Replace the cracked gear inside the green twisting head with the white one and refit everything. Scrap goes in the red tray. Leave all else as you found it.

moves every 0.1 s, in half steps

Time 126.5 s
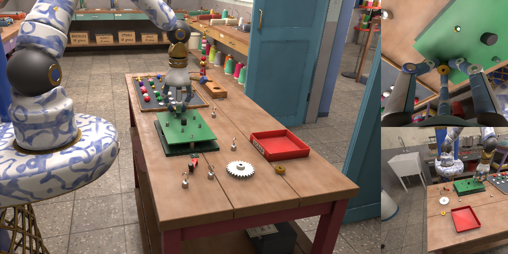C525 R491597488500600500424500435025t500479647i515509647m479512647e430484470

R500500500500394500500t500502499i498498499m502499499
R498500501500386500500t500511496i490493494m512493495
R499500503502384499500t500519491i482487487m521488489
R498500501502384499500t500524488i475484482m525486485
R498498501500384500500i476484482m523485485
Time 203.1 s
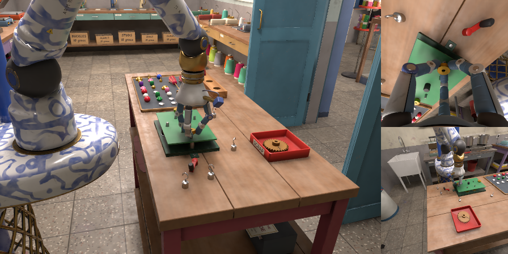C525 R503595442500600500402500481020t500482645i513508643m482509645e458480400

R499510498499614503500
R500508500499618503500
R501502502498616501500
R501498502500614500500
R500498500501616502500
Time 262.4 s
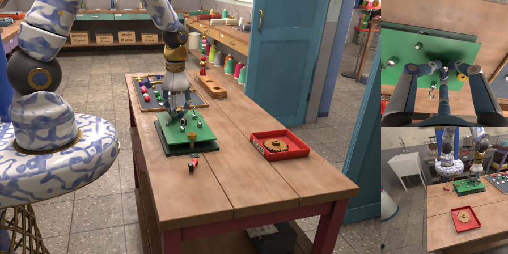C525 R490597477500600500512500599013t500485645i510509645m487505645e446475443

R500494500t500499499i501501499
R500478500t500494500i506503500m495504500
R501456497t500486502i513505502m488509501
R502428487502510499500t500488502i513504502m489508502
R505412471506522498500
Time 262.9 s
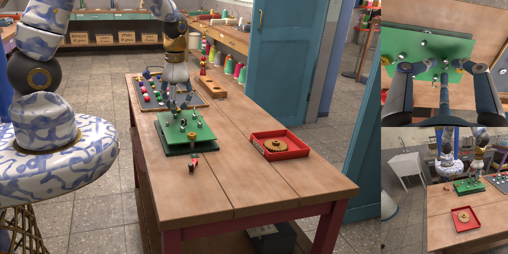C525 R490588476501600500515500599036t500473645i521514646m477513646e441471439

R509422440512538498500t500498501
R514444411516552499500t500499501
R518472392517558500500
R519492388517558500500i501500500
R520500385518558502500
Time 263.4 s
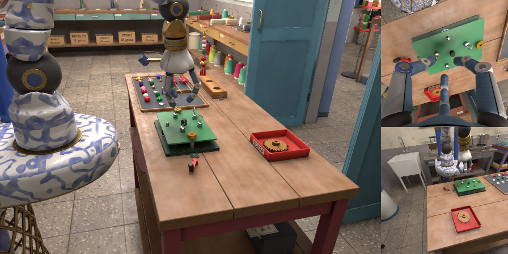C525 R493575456505599513552487584042t500470647i525515646m475514646e427465424

R517500384518558504500
R517500384519558506500
R518504386520558508500
R521522394520558510500
R524544409520554510500
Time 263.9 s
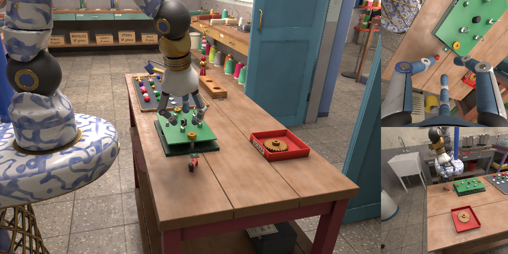C525 R498577422511595529591479535043t500470647i526515646m475514646e430466418

R523572450516542509500e587526494
R517588488511528507500e591532500
R511576509
R507552514500504500500
R501526510
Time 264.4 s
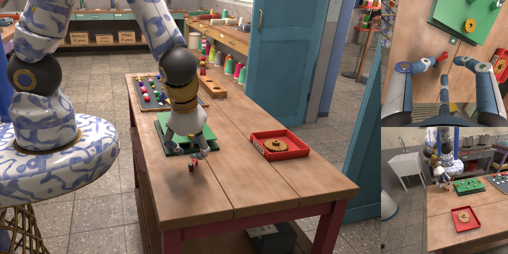C525 R503595417513593535598481512043t500470647i526515646m475515646e450472417

hold
hold
hold
R501500502
hold
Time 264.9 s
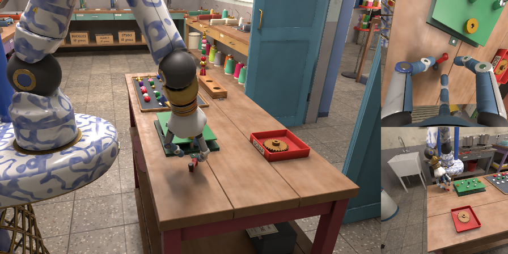C525 R503596418514593535597481512043t500470647i526515646m475515646e451473417

R500500500
hold
R500502500500498500500t500503500i499499500m502499500
R503512508500492500500t500509500i494496500m507496500
R506522513500488500500t500512500i491495500m510494500
R507532514500488500500t500511500i490495500m510494500
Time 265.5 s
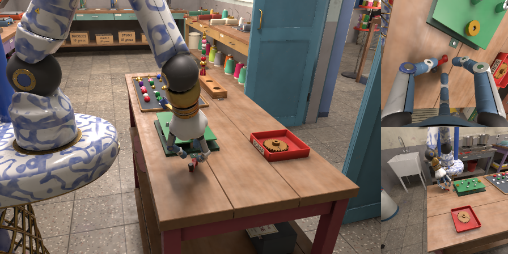C525 R504599419512593536597481517030t500478647i521512646m480511647e454474417

R505534515500490500500t500505500i496498500m504498500
R503532514t500503500i496498500m504498500
R502526512t500502499i498499499m503499499
R503516508t500506498i494496498m507496497
R501508504t500501500i500500501m501500500
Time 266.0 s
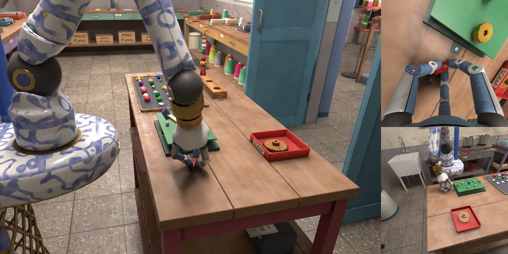C525 R505606423510593536596481521014t500486646i514508646m487508646e460478417

Rt500502499i498499499m503498499
Rt500505498i493496497m507495497
Rt500506497i492495495m508494495
Ri493496496m507495496
Rm507495496
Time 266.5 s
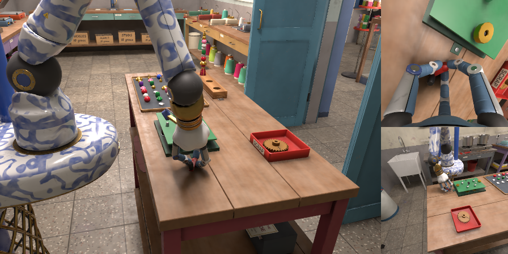C525 R505607423510593536596481521012t500487646i513507645m488507646e460479416

Rt500507497i493496497m508494496
R499496498i492496496
R497478492m508494495
R495456487
R488426483499506503500
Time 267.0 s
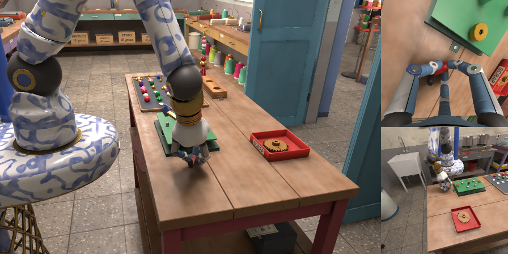C525 R504602421511593536596481521011t500487646i512507645m488507646e456476417

R482406489494514508500
R469410521488528515500
R461430560483540518500
R457460591481546519500
R459486607481548519500
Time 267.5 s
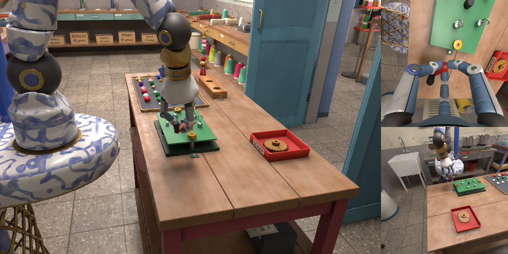C525 R496582431507597522600494494011t500487646i512507645m488507645e432466422

R459498614481548517500
R458504612480548515500
R460518605480550511500
R466534592482546508500
R478544558489528506500
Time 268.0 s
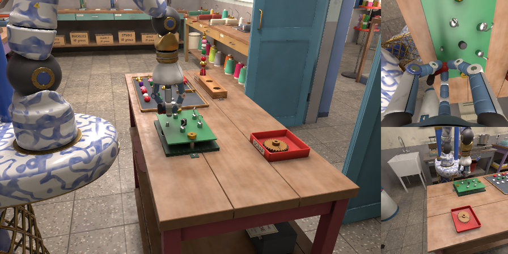C525 R485586459501600501588500453011t500487646i512507645m488507645e431467434

R491544524
R498526505
R500508500
hold
hold
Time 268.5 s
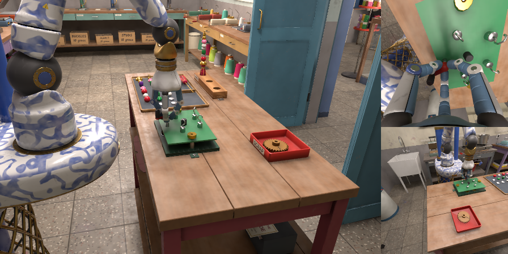C525 R484592462500600500586500449011t500487646i512507645m488507645e435469439

hold
R501508502t500512494i486492492m514490491
R501516502500502500500t500519489i479488485m522485484
R501516502i478488485
R500512500m523486484
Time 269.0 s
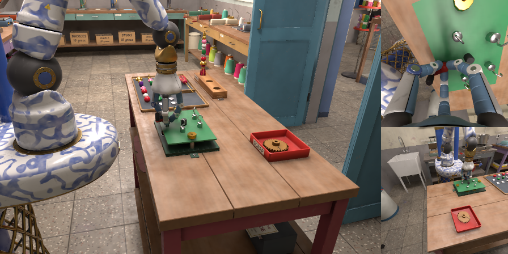C525 R484595462500600500586500448010t500488645i511506644m488506645e436470440

R500510500i480489486m523486483
R500510500
R500510500
R500510500
R500514500
